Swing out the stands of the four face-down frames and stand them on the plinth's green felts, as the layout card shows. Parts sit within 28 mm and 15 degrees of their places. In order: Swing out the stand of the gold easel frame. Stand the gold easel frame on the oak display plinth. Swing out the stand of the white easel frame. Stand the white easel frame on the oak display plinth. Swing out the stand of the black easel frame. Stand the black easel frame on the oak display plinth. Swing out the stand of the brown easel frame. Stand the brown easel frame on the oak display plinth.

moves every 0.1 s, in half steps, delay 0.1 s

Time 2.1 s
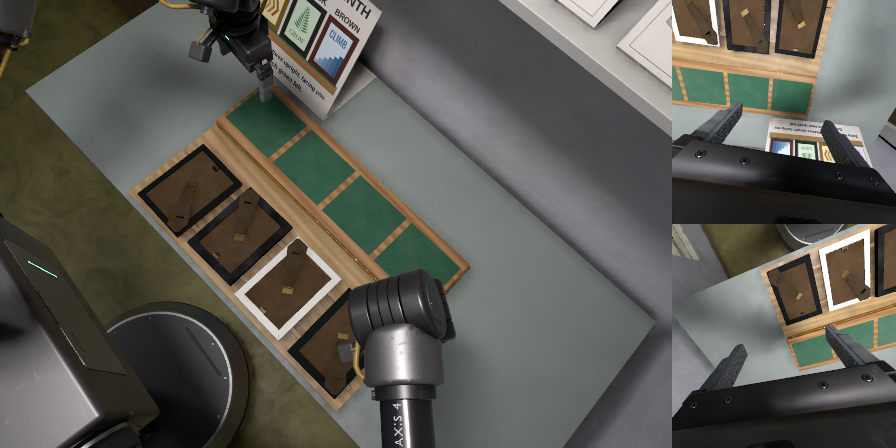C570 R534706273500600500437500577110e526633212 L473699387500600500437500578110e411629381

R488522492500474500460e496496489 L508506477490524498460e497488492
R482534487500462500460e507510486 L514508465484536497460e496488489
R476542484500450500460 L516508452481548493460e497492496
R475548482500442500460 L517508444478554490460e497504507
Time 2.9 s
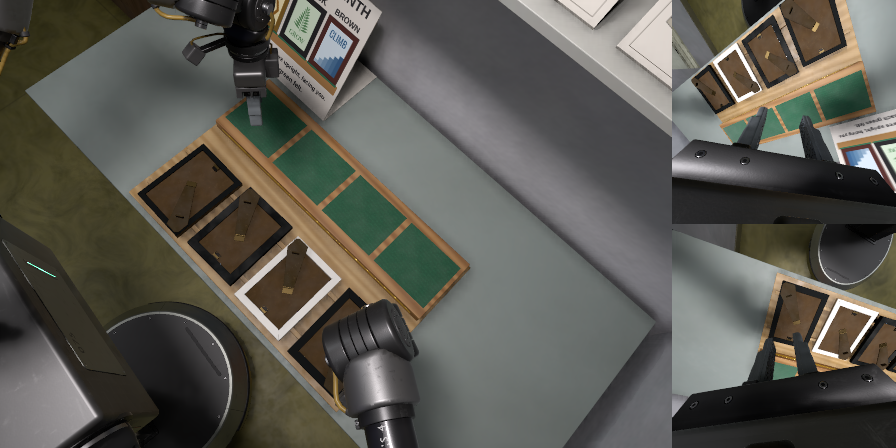C570 R525724267501600500401501513025e530640208 L479703367504595471504529596046e411630383

R480544486499436502500 L519508440478556476500
R482542487500436500500e508518497 L519508440478554472500
R484540488502434501500e505516498 L518508442477554469500
R483538490500434500500 L518508442478552467500
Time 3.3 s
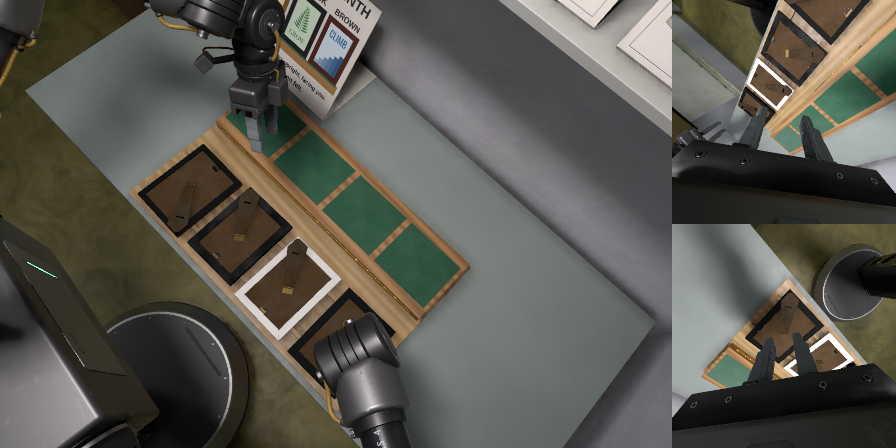C570 R521733264500600500407500464025e532645207 L483705354507588453549538578046e411636387

R486538491500434500500 L518510442479552464500
R490536493500436500500 L520508443478550461500
R490534493500436500500 L521508441479548459500
R492532494500434500500e506516505 L521508441480546458500
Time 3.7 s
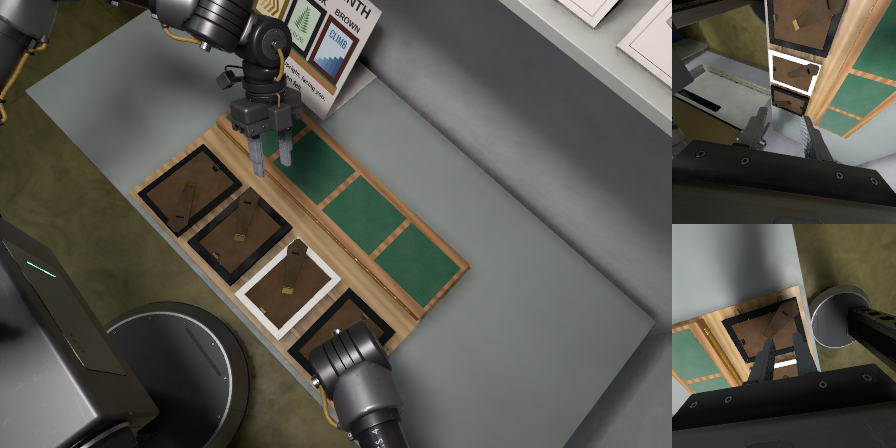C570 R518741262500600500435500424025e534650208 L488707341509577437584529547046e413644391

R494530495500436500500e506516505 L520506443481542456500
R495526497500442500500e506516505 L517506444480542453500
R496520498500450500500e505514504 L517506444479540450500
R498514499500462500500e504508502 L519508445480536449500
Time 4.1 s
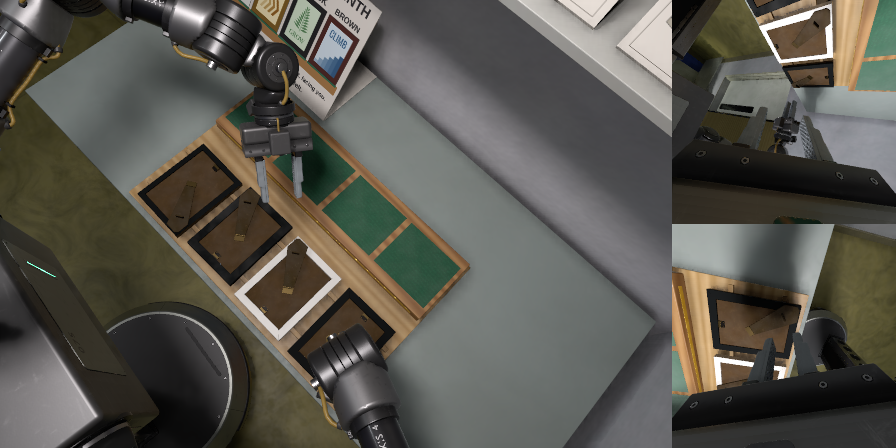C570 R517747262500600500473500404025e536653209 L492708328511564424599501514046e416653393

R498510499500474500500 L520508443481534447500
R500504500500488500500 L520506443481532447500
R500502500500496500500 L519506445483530448500
L517506450484526448500
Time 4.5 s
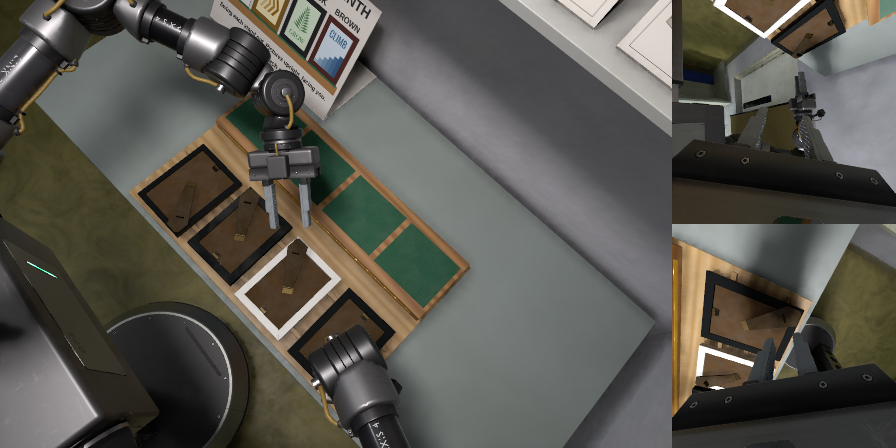C570 R517749262500600500486500401025e536654210 L496709316512548413592463492046e421664393

R500500500 L514504456485520453500
L512502466488514464500
L507502477492510474500
L503502488495504487500
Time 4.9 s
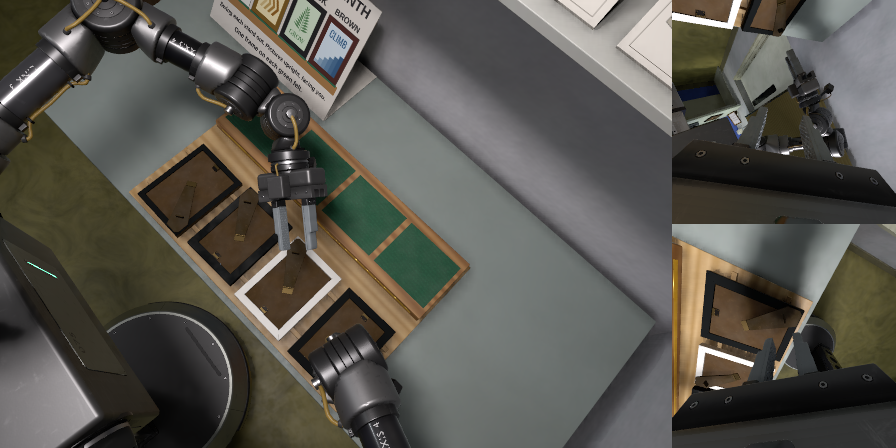C570 R517749262500600500486500401025e536654210 L499710308513536408577437486046e424671392

hold
hold
hold
R505512498
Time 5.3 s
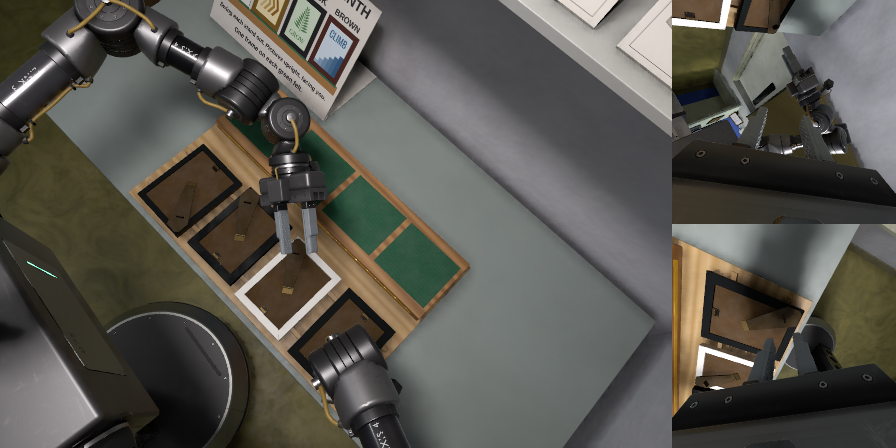C570 R517749262500600500485500401025e536654210 L499710308513535407575436486046e424672392

R510528498
R511548496
R510560498502500501500
R505560498
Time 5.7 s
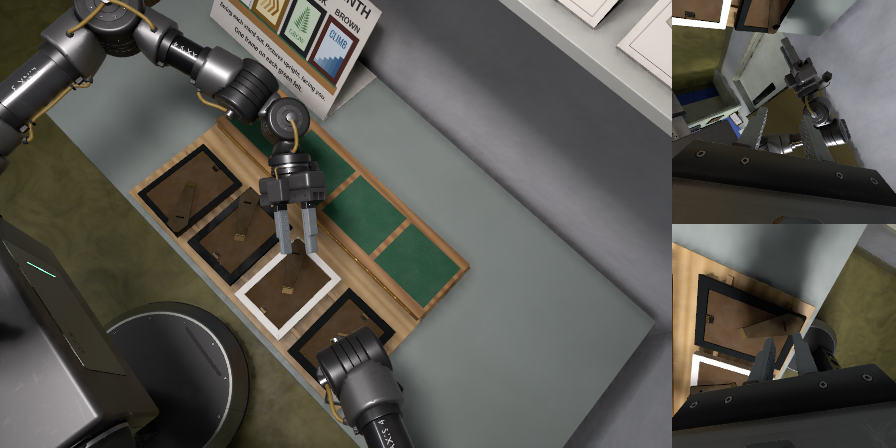C570 R519758261500600500486500401025e538661210 L499710308513535407576436486046e424672392

R502554501
R500542500
R500526500501500498474
R498512499
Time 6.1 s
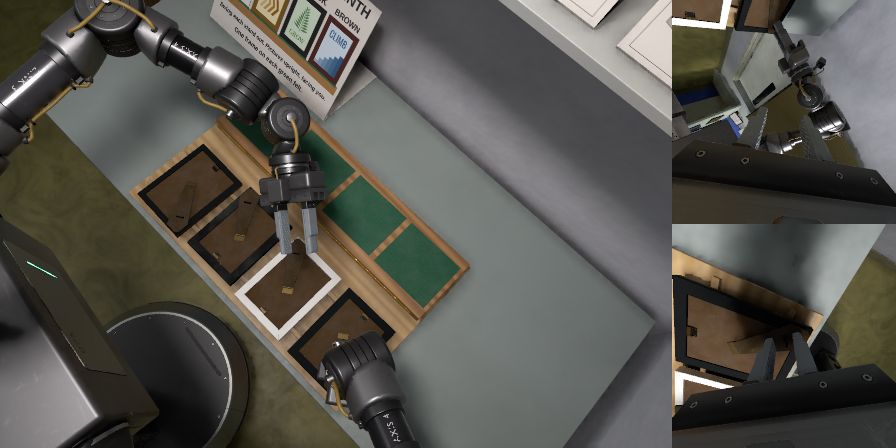C570 R520767261500600500485500401025e539668212 L499710308513535407576436486046e424672392

R498504499500500500500
hold
hold
hold
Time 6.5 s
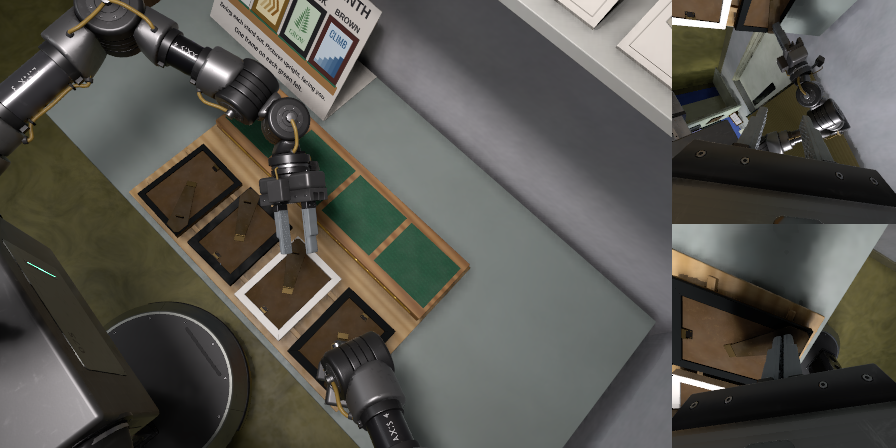C570 R520768261500600500485500401002e539668212 L499710308513535407576436486046e424672392

R499496502
R500476500500498500500
R502454501501494503500
R511436501504478511500 L498498499
R521430499507462519500
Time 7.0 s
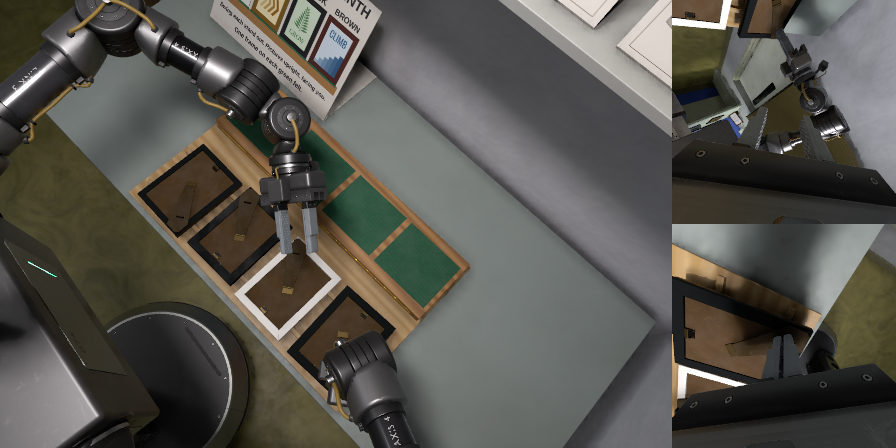C570 R521760261496600500493500400002e538664208 L499710308513535407576436487046e424672392

R529438500511450523500
R532454502513442524500
R530466507518442524500
R524472514521442525500
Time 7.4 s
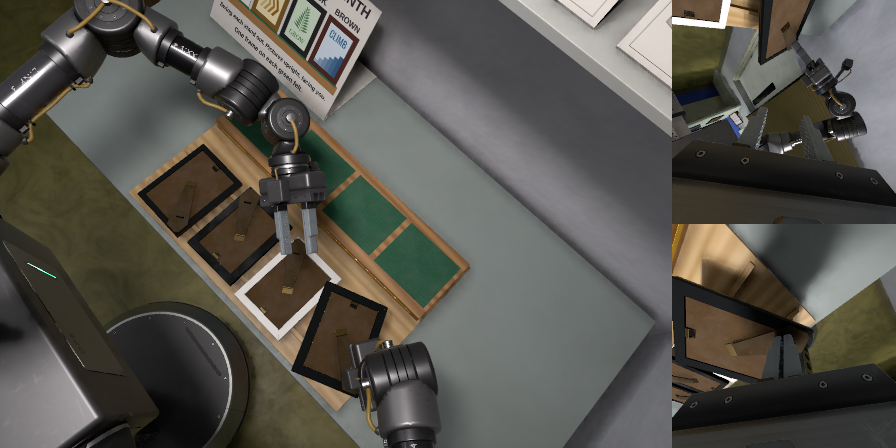C570 R527749261477597504533512406002e536661201 L499710308513535407576436486046e424672392

R520474518524442524500e500492513
R517478521527442523500e502490523
R511480523531444523500e503496526
R503484526533446524500e504500533
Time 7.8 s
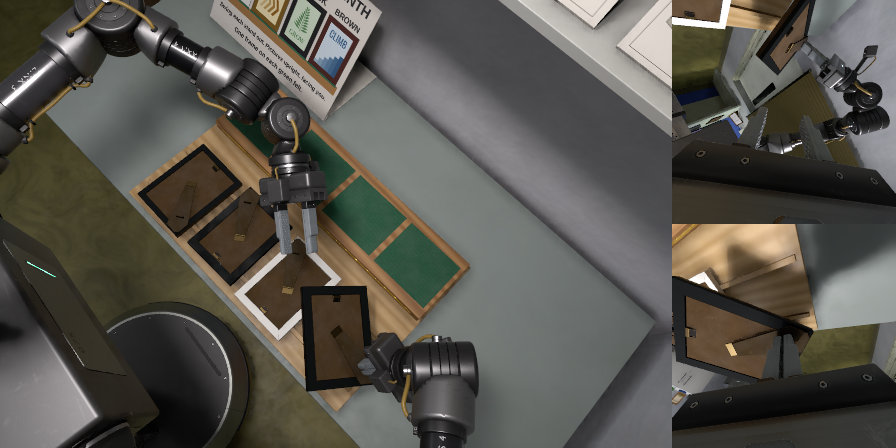C570 R530745265459591508561533428002e537659204 L499710308513535407576436486046e424672392

R497484530535448523500
R493484530538450522500
R486486531541452521500e507518532
R480484533543454520500e506520534
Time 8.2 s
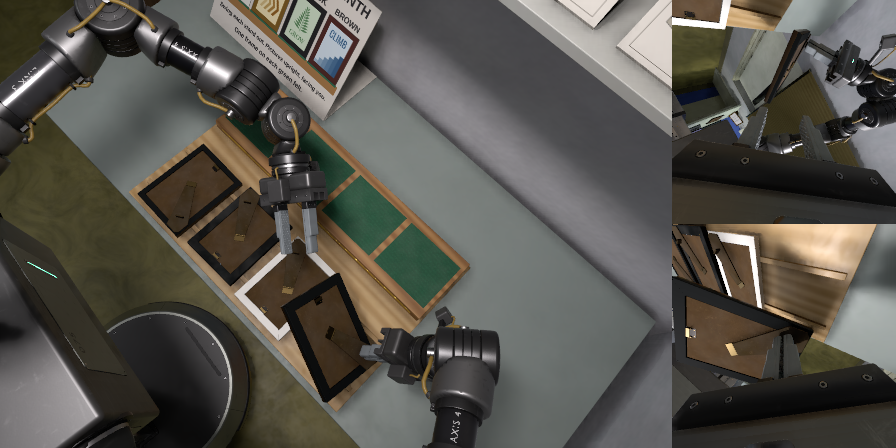C570 R529741272439578511574562475002e538661213 L499710308513535407576436486046e424672392

R478484532542458520500
R476484528538466518500
R479486521529476514500
R484488515523484508500
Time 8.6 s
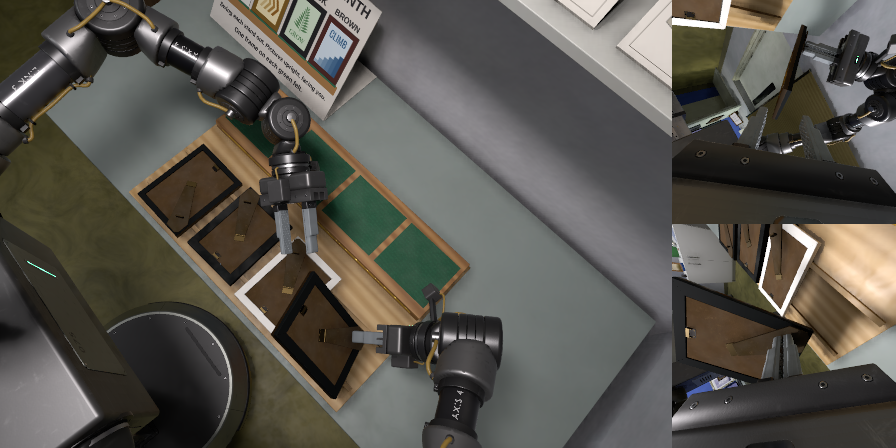C570 R525738278426566514568572513002e539663219 L499710308513535407576436486046e424672392

R492494507511492505500
R497498501503498504500
hold
hold
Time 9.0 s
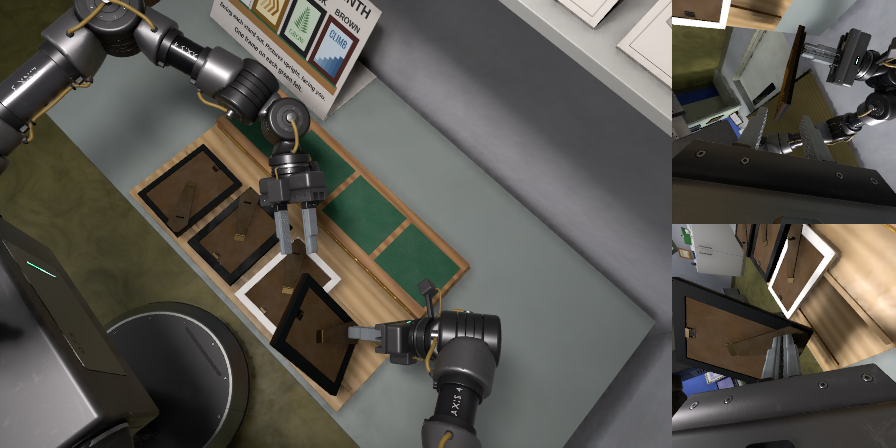C570 R524737279425564514566573519002e539663219 L499710308513535407576436486046e424672392

L503504488501500498500
L507512475502500496500e515498487
L510518460501500494500
L510522450501500494500
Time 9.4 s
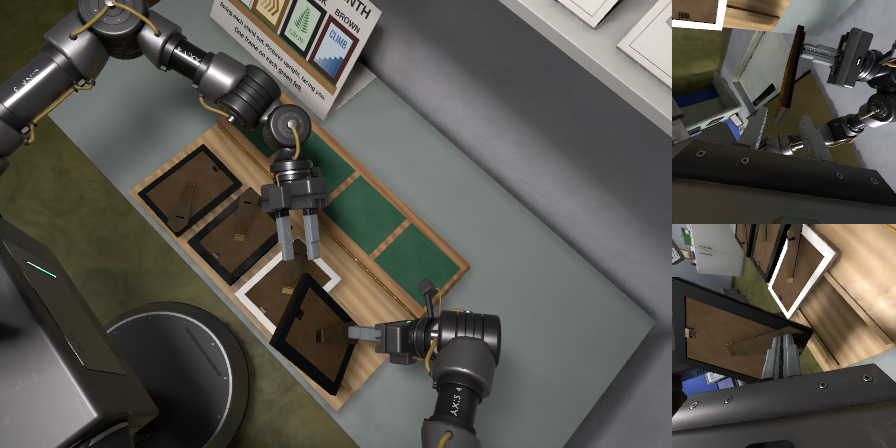C570 R524737279425564514566573519002e539663219 L500713303514535408574434486046e427672390

L511522448502500496500
L510520451
L506514463
L503508475500500500460
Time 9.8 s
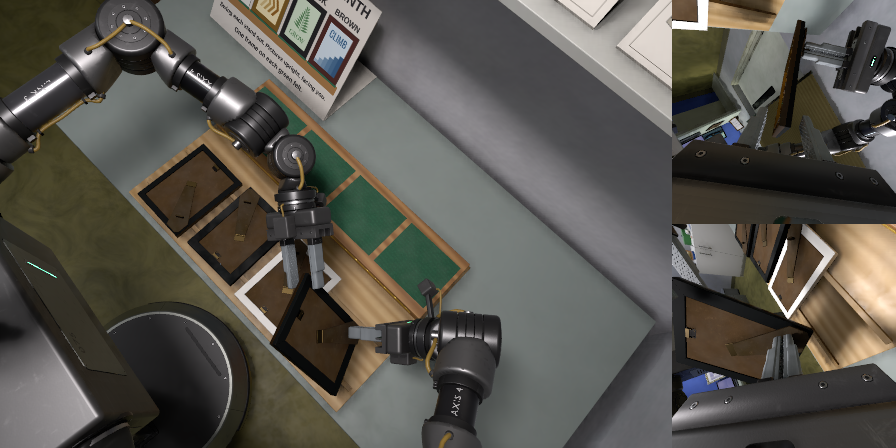C570 R524737279425564514566573519002e539663219 L502717293514536408573433485046e432675385

L500504487500500500460
L499502497500500500460
hold
L500500500500500500468
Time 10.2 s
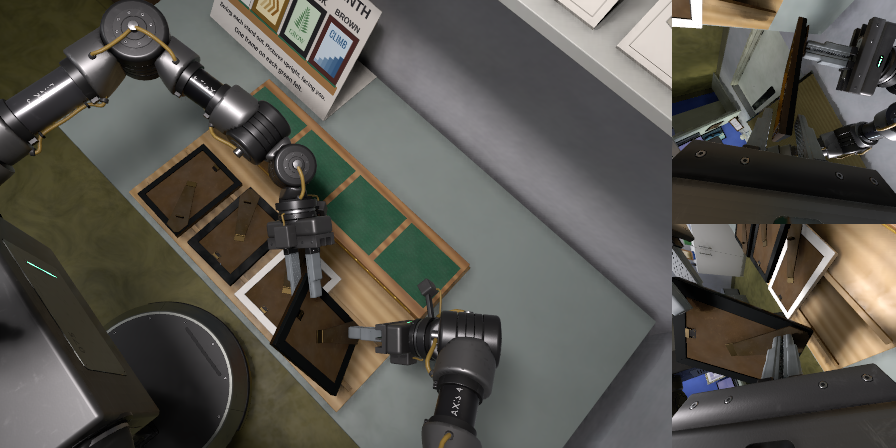C570 R524737279425564514566573519002e539663219 L502718291514536408573433485018e433676384

hold
R500496500500500500500
R503492499500502491500
R508486497501504478500
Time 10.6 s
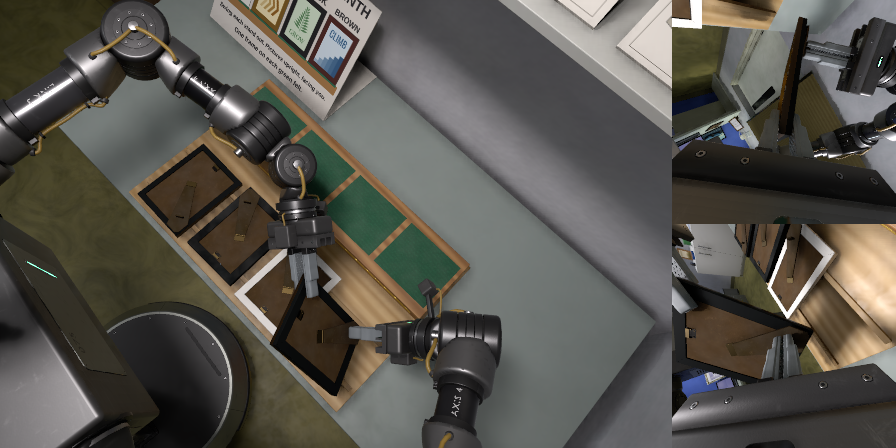C570 R524737279427566515568571518002e539662218 L503718291514536408573433485015e433676384

R511478494503508466500
R514472493503512457500
R512466493502512453500
R511466492503512451500
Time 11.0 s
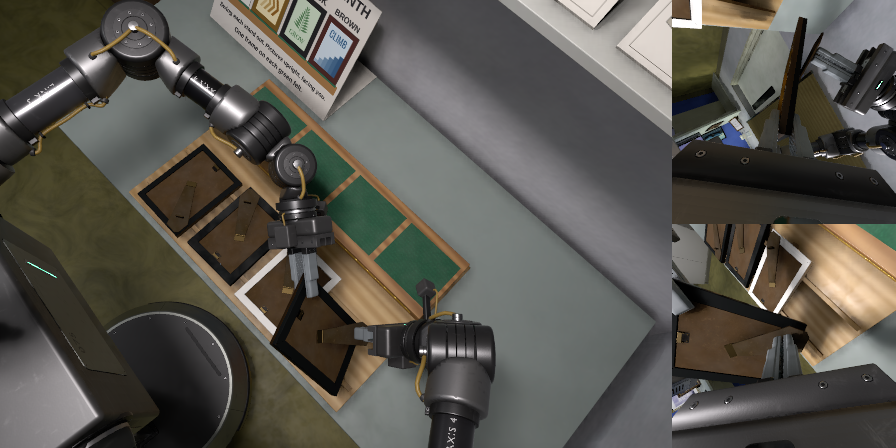C570 R527732278453586520588546513002e536656206 L503717291514536408573433485015e433676384

R508466493502512453500 L499500502
R505468494503510457500
R503472495504508464500
R500482496503506475524
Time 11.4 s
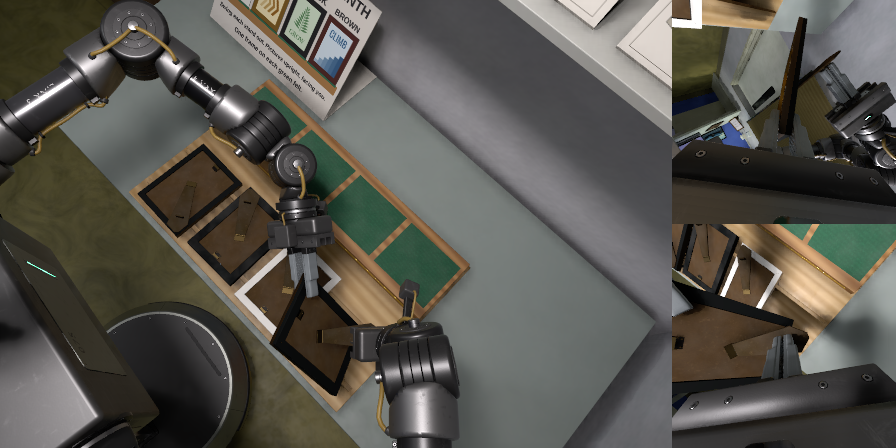C570 R529725277486596524599513505002e532649198 L503717291514536408573433485015e433676384

R499490497501502487500
hold
R500500500500500500500
hold
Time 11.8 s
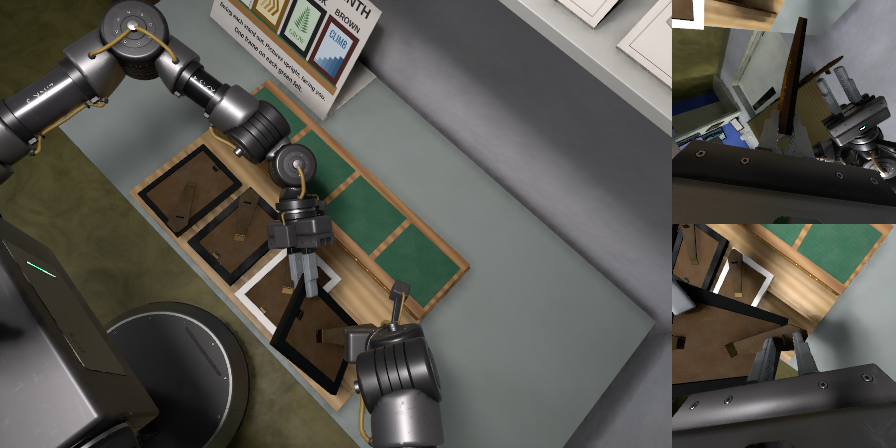C570 R529724276492597525600507504026e532648197 L503718291514536408573433485015e433675384

hold
hold
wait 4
R500476496e491482496 L492498523498492504500
R497456496498496499500 L485498550496484509500
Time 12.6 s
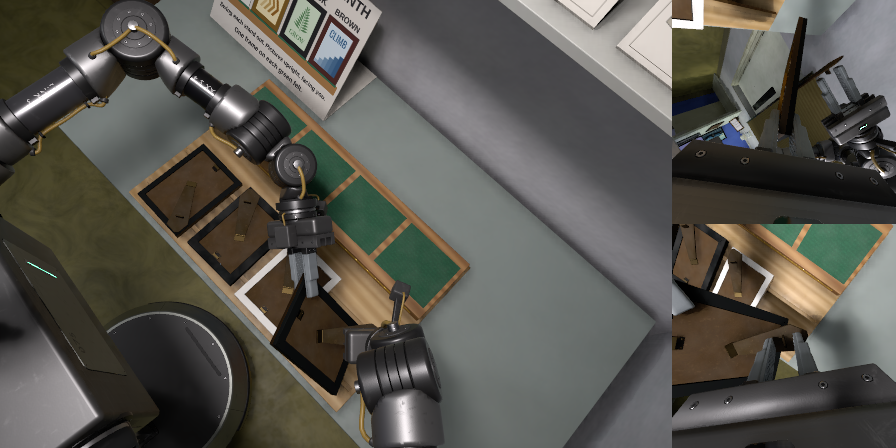C570 R529724276492597525600508504026e531647197 L502718291514536408573434485015e432675385

R483462518496476494500 L473498580494478517500
R466484544495456487500 L468502602495472524500e425498562
R462508557493450486500 L471502619495466531500e413490563
R463524560494452489500 L473502624493462534500
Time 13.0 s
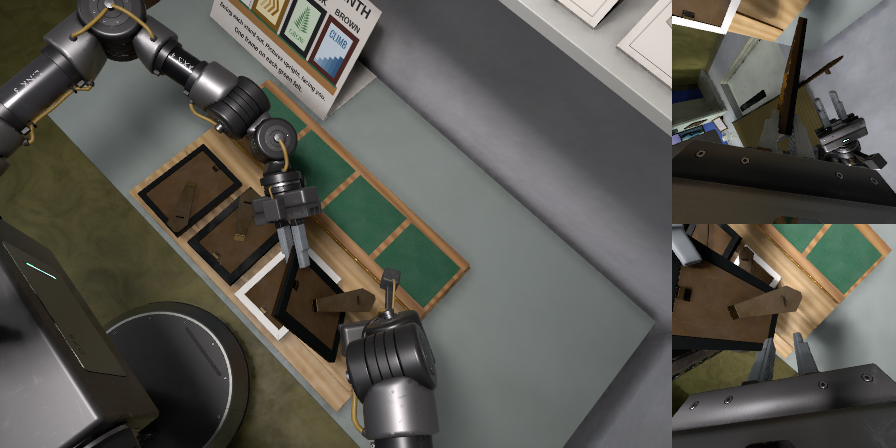C570 R525718280493597522598503521026e530641203 L498718307525537411582443499015e421675395

R462532562494454489500 L476500621494462537500
R456540565494454489500 L481500621497462540500
R453544571495454491500e492498611 L486500619497460545500
R452550575495454491500 L491502617495460548500
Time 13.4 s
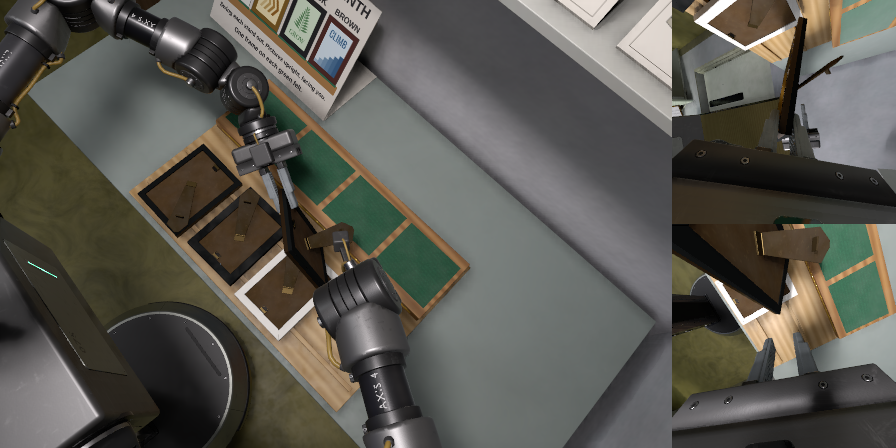C570 R516726295495599514582496557026e529639230 L493719337539545420591472530015e400672407

R450554578495454491500 L500504613494460550500
R450556578494454493500 L510506606493462552500
R454556575494452495500 L519508602494464555500
R456556570494452495500 L526512596494468555500
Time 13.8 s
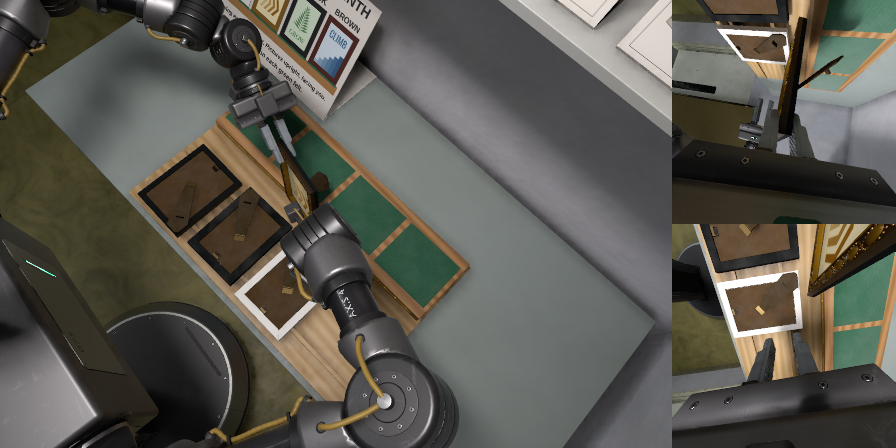C570 R505738312497600507556496583026e524644256 L493720362541558430582509556015e399666406

R464550558494452495500 L532518592495476539500
R472542545494456495500 L534522587495486524500
R483528527495464496500 L531522565499494513500
R490516511496476498500e479500526 L526516539
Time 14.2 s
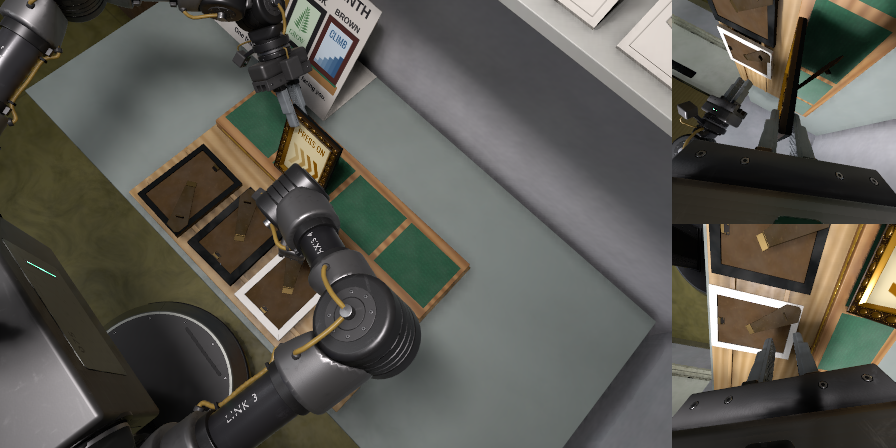C570 R498748324499600501525499597026e516649273 L499724381534566433567532567015e413665399

R497506501498488499500 L517510515
hold
L501498498
R498500499500500500500
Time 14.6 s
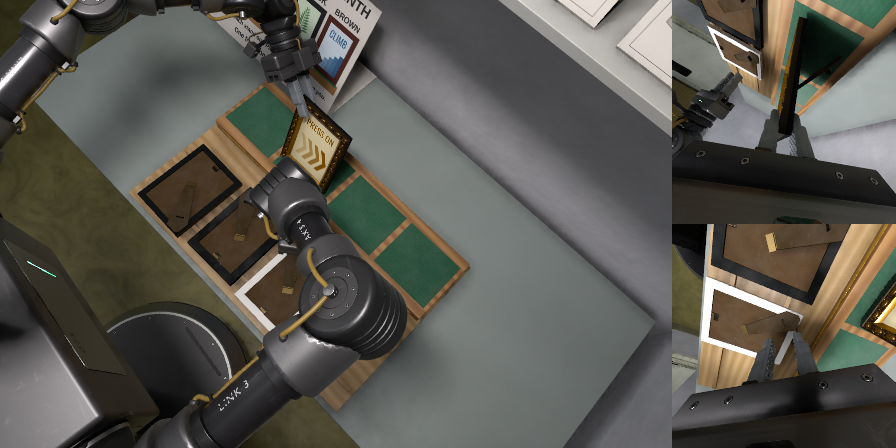C570 R497749325500600499517501599026e515648274 L502726385534567434567532567015e416667397

hold
hold
R498512499 L500500500
R496528498 L500504500
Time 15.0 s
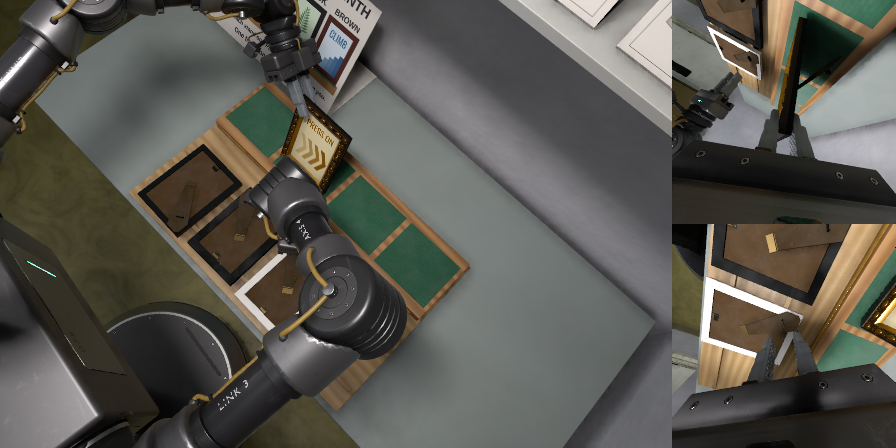C570 R497750325500600499517501599026e515649275 L502726385534567434567532567015e416667397

R496544498503498499500 L500510500
R496554500 L501512498
R494556499 L501510498
R496552500 L500508500
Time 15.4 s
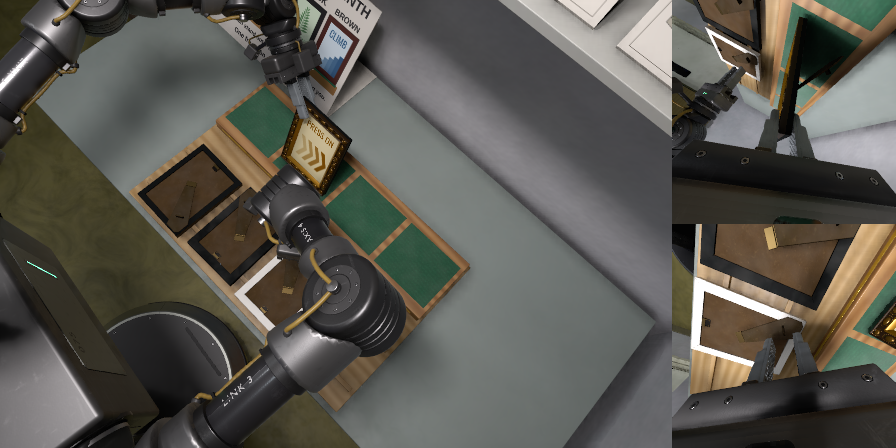C570 R496760325500600500516500599026e516657277 L502729385534567434567532567015e416668397

R498538499 L500506500
R498526499500500500474 L501504498500500500531
R501512498
L498502499
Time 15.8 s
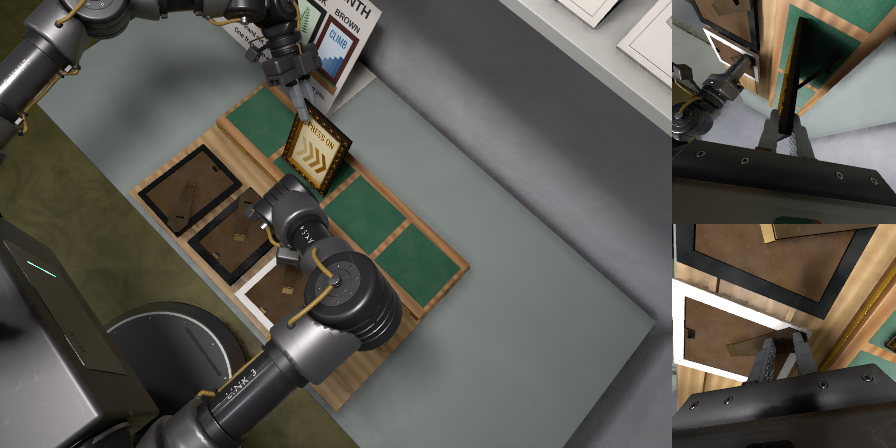C570 R496768325500600500516500599026e516662279 L502730385534567434567532567015e417669397

hold
hold
hold
R500496500 L500496500
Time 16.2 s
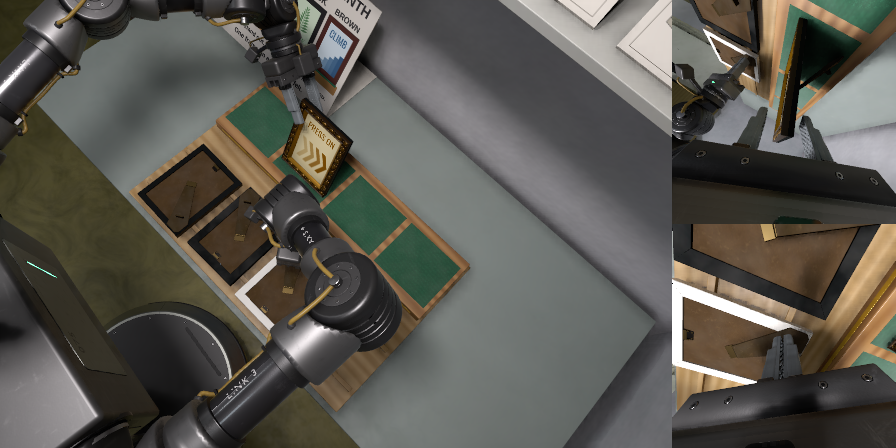C570 R496768325500600500516500599002e516662279 L502730385534567434567532567046e417669397

R501474498 L501478507
R504450495501504503500 L499456513
R518430486500520513500 L493430506501502498500
R532420475502536525500 L486416491500506496500e477448502
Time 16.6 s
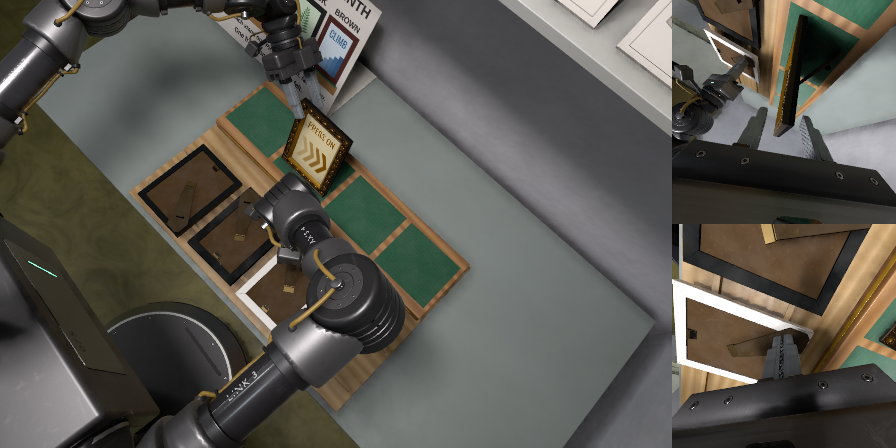C570 R497761324498600501519499598002e519656273 L502724387534567434567532567046e416664396

R544428463499548535500 L477432459499522484500e463460513
R549444457495554539500 L470460426498538472500
R551456449491556542500 L476482420495546464500
R550462442489554543500 L483494428493548459500
